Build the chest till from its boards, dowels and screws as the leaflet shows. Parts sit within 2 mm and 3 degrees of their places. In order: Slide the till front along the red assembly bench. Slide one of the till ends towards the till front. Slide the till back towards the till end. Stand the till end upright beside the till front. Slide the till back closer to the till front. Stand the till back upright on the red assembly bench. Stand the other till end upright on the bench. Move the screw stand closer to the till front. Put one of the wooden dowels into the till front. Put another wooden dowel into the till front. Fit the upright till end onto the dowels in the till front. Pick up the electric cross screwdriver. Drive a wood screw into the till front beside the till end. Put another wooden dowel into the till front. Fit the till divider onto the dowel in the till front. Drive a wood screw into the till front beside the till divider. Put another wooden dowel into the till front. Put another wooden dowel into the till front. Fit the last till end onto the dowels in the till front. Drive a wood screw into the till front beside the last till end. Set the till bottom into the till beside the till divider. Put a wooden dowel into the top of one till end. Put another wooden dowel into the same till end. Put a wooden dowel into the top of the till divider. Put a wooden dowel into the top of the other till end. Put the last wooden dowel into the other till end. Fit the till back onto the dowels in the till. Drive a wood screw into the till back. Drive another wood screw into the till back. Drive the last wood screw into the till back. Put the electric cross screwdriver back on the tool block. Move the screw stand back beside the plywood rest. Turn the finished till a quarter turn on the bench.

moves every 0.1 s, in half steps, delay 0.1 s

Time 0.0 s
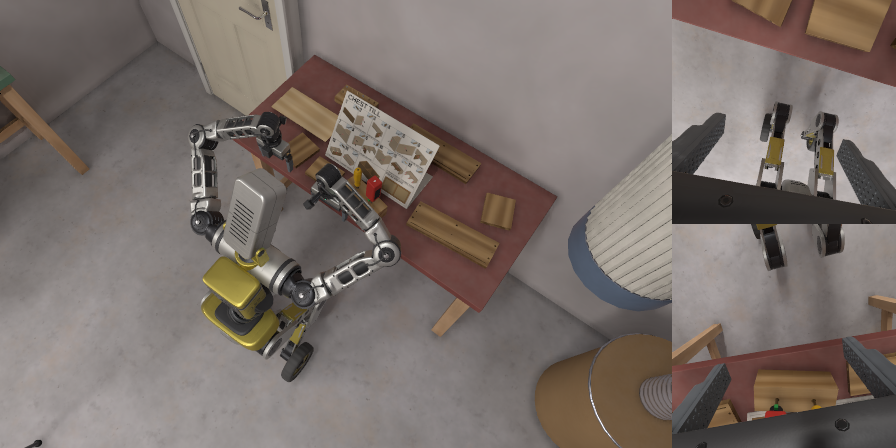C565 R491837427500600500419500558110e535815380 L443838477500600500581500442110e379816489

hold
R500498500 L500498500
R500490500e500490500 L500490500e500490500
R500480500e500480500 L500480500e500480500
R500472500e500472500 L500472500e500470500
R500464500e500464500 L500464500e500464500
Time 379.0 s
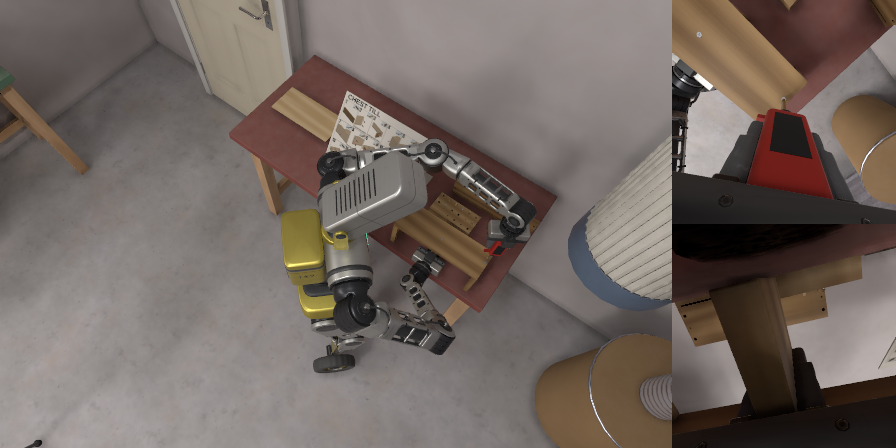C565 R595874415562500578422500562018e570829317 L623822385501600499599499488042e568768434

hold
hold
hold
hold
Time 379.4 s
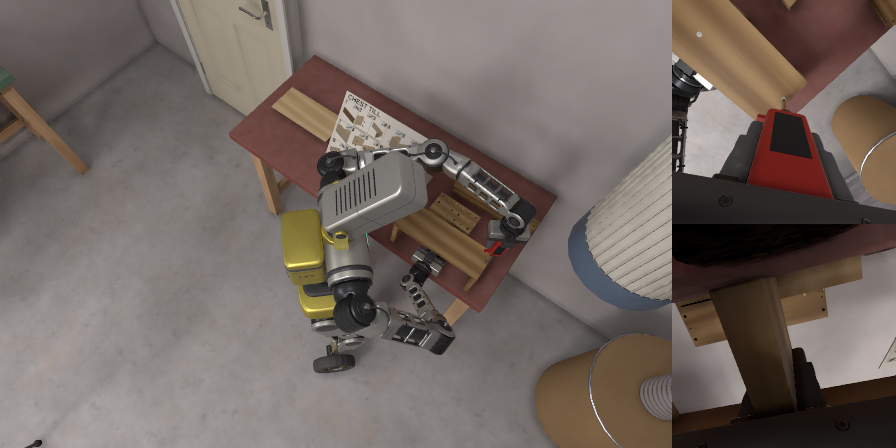C565 R595875415562500578422500562018e570829317 L623822385501600499599499489042e568769434

L496528500
L496520500
L496504500
L494484502504508502500
L494458512504506502500
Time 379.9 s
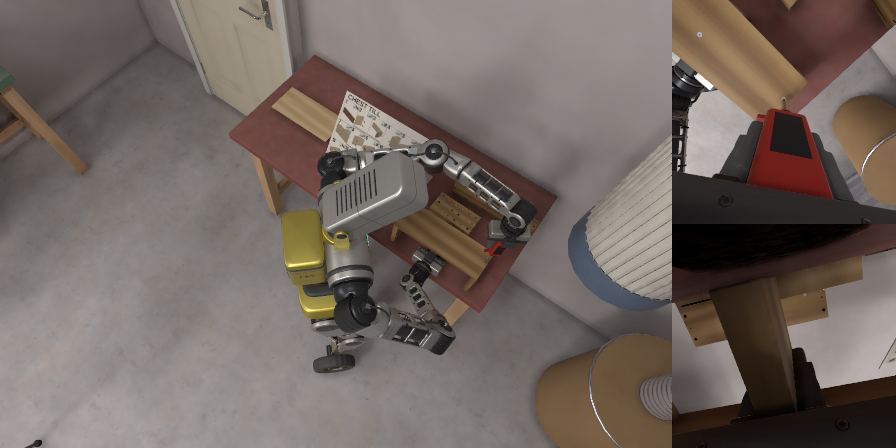C565 R595875415562500578422500562018e570829317 L623822385500600499599500487042e568769434

L495438528502506502500
L494438560502504502500
L491450594e484468576
L490458616e477470593
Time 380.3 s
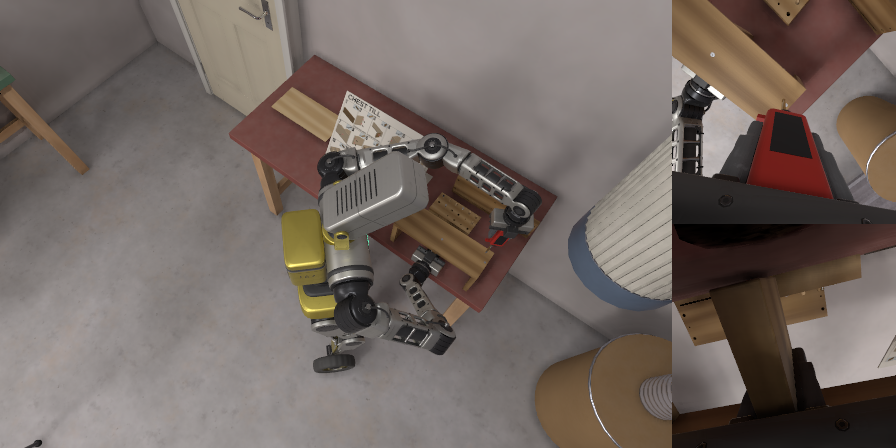C565 R595874415562500578422500562018e570829317 L622812392498600502598502483042e567764438

L490462626e471480597
L488466628e467486591
L488468622e463492581
L489474596e470494557
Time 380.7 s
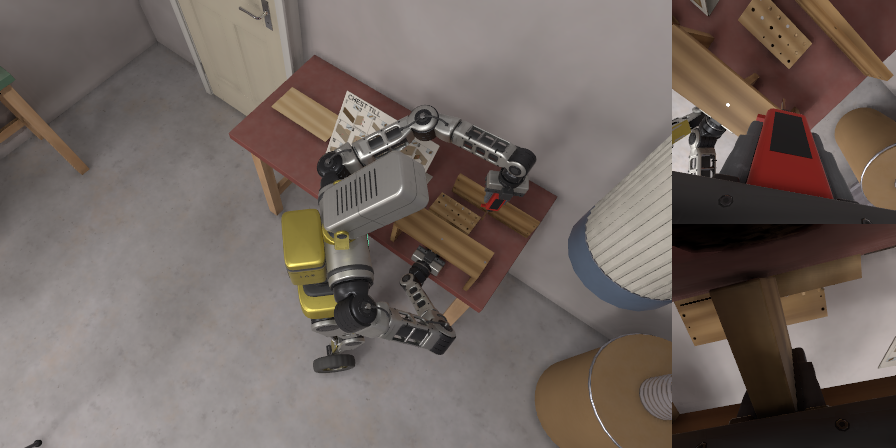C565 R595874415562500578422500562018e570828317 L620803420498600501598502483042e561759459

L490480564e479494535
L495488530
L498494508
hold
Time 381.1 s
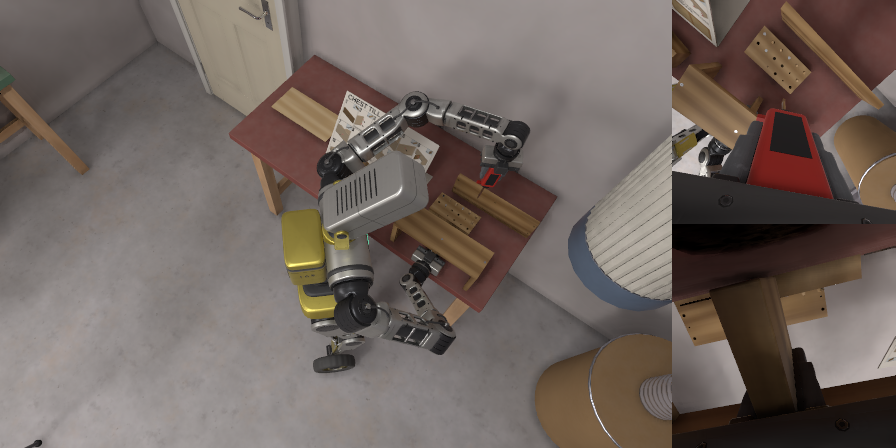C565 R595874415562500578422500562018e570829317 L618799435498600502598502483042e556758468

hold
R498486500500500502500
R498472500504500506500
R500448500514500516500
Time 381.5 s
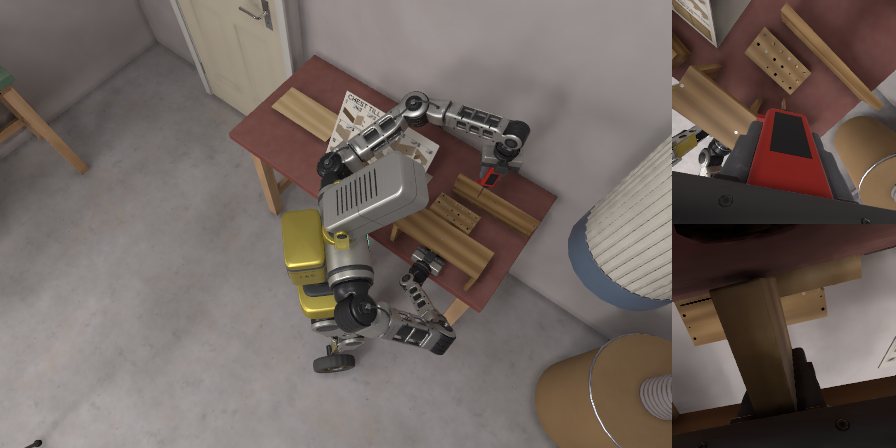C565 R595873415562500578422499562018e571827316 L618799435498600502598502483042e556758468

R498428498525500531500e513472472
R498416500535500541500e513470470
R498414502539500547500e509474470
R500420502541498549500e503482472
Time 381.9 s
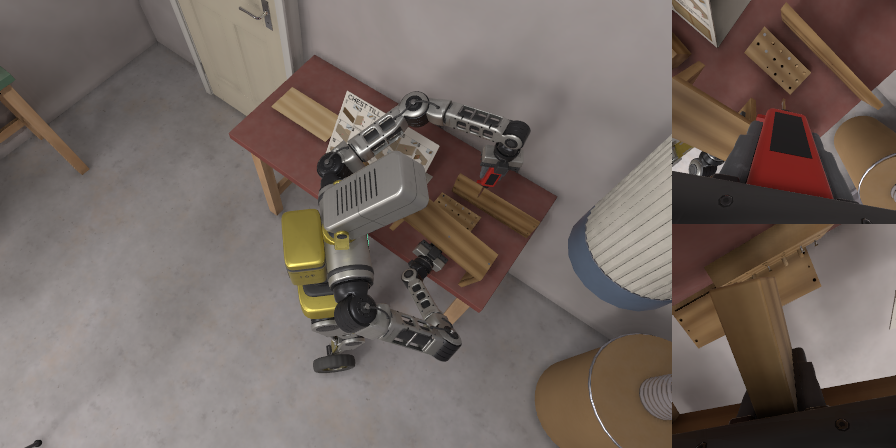C565 R595860415562500578425470560018e573823311 L618799435498600502598502483042e556758468

R500430500541498549500e499490474
R500444500541500549500e495498480
R498456502541500549500e492506486
R498472500541500549500e488514488
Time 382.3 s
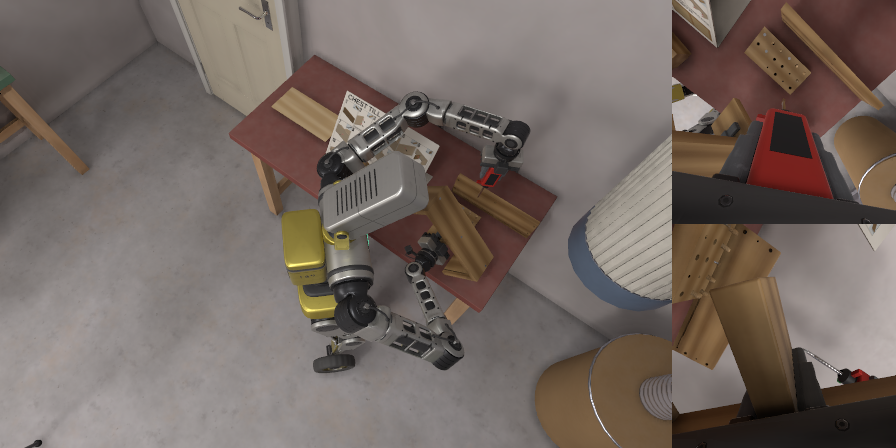C565 R595844415562500578451422539018e572821304 L618799435498600502598502483042e556758468

R498482498539500549500e484520490
R500488498539500547500e482520489
R500492500539502547500e480524493
R498494500539502549500e478526493
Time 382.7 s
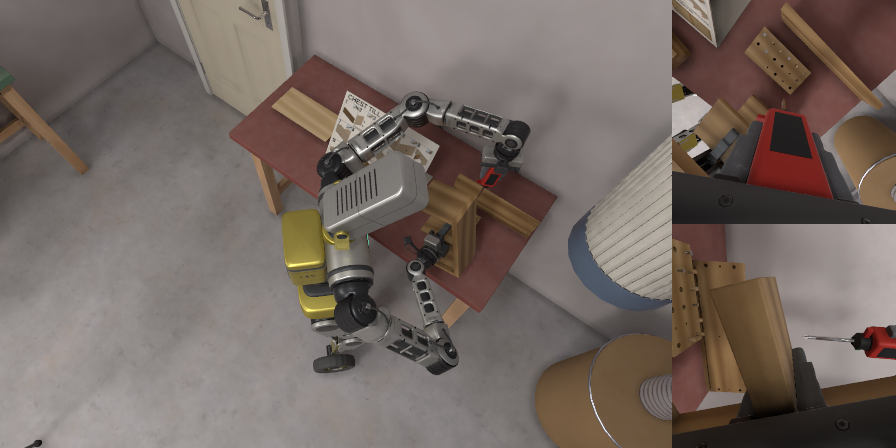C565 R595841415562500578488401510018e568827302 L618799435498600502598502483042e556758468

R498494500541500549500
R498494498541500547500
R498498498539500547500e478524495
R500506500539500549500
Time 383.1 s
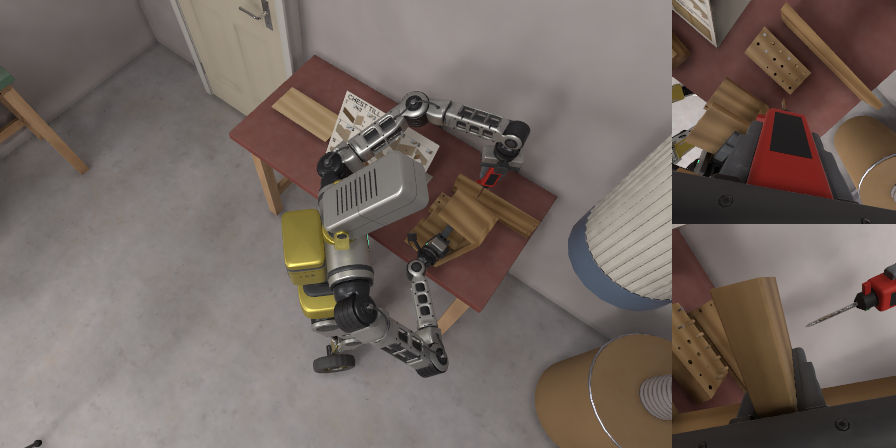C565 R595841415562500578523405481018e563832301 L618799435498600502598502483042e556758468

R500514500539500549500
R498528498539500549500
R498540498539500549500e456540503
R498556498539500549500e448542508
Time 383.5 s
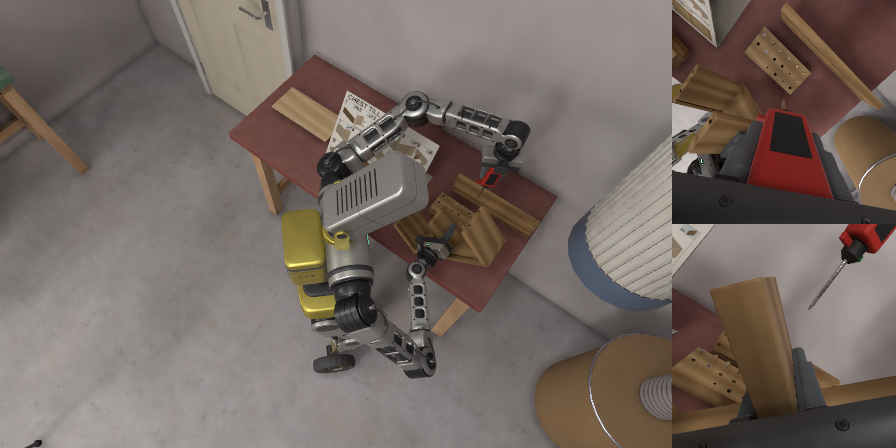C565 R595847415562500578561437452018e552842300 L618799435498600502598502483042e556758468

R496566500541502549500e440544514
R496576498539502549500e437542518
R498580498537500547500e441538522
R500572498527500535500e457526521
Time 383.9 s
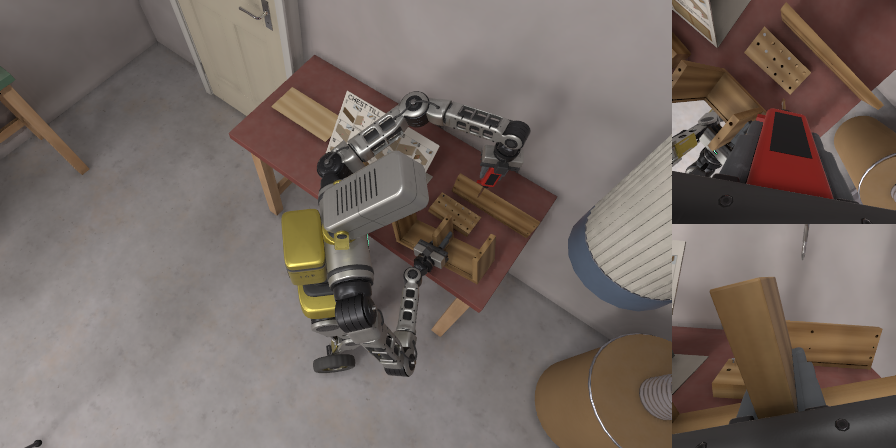C565 R595861415562500578576476439018e542850303 L618799435498600502598502483042e556758468

R498556498515500522500e484512516
R500532500
R500516500
R500502500500502500500
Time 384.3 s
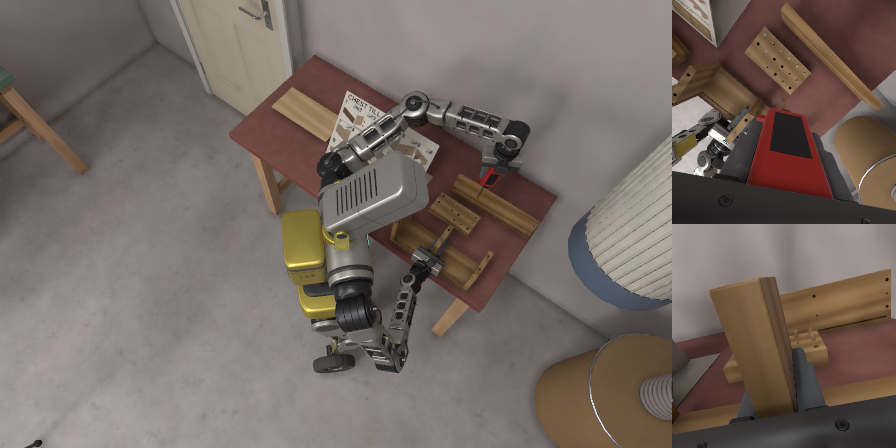C565 R595874415562501578578500438018e537853307 L618800435498600502598502483042e556758468

R498504500500500500532
hold
hold
hold
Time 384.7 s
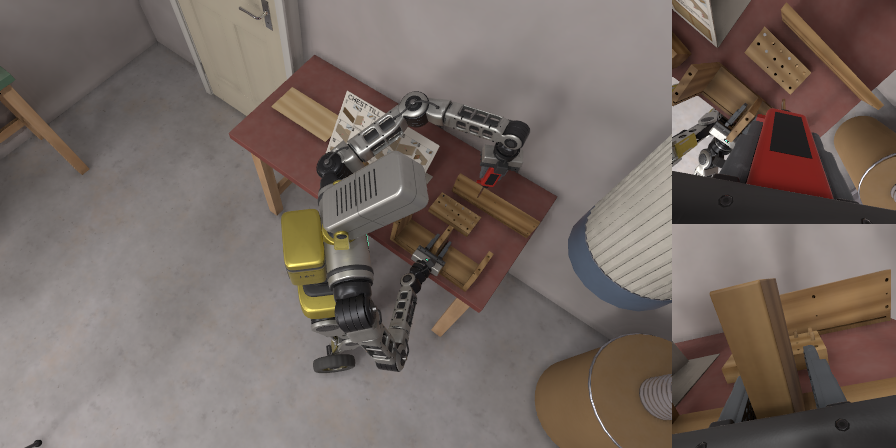C565 R595874415562500578578500438050e538853307 L618799435498600502598502483042e556758468

hold
hold
hold
R500500500
hold
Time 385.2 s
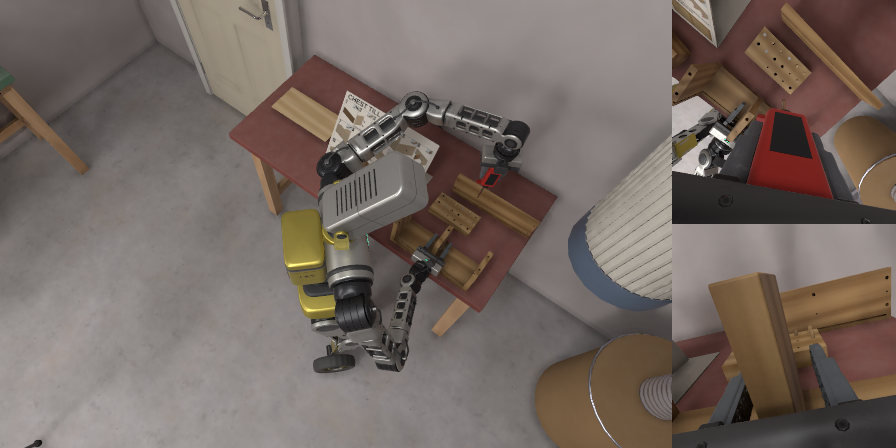C565 R595875415562500578578500438050e537853307 L618799435498600502598502483042e556758468

R498498498
R492498492
R485498480
R467498461500502500500
R454494441500502498500 L500496502
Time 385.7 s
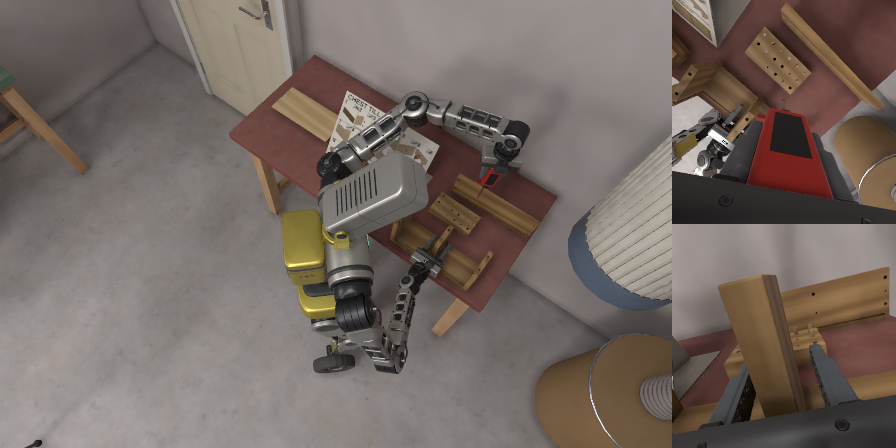C565 R593875413562500578578500438050e536853305 L618799435498600502598502483042e556758468

R448482426496502490500 L498492516
R452468422491500478500 L495486536
R478444431481502457500 L492476572
R504426446472504437500 L491470606
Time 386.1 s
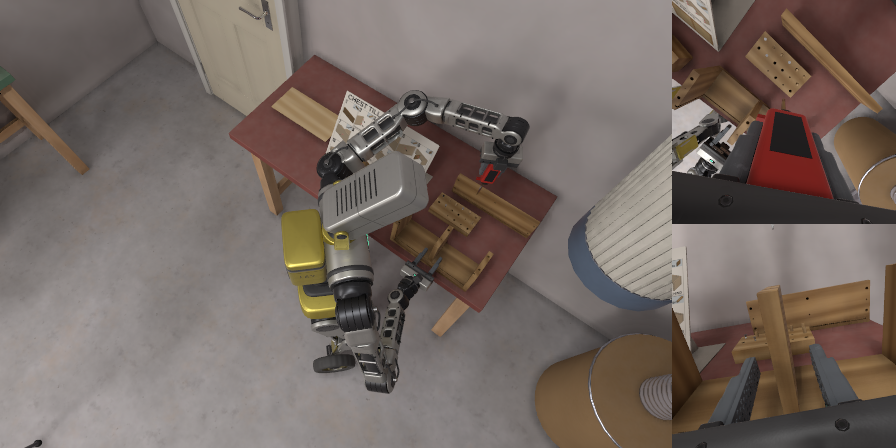C565 R582870396563497578577487437050e527847286 L617798441498600502598502483042e553758472

R517424463468502425500 L486466624e465492543
R521430475468500419500 L482464628e465492539
R518434485468500419500 L484464624e471496529
R514438492468498419500 L486468616e482496515
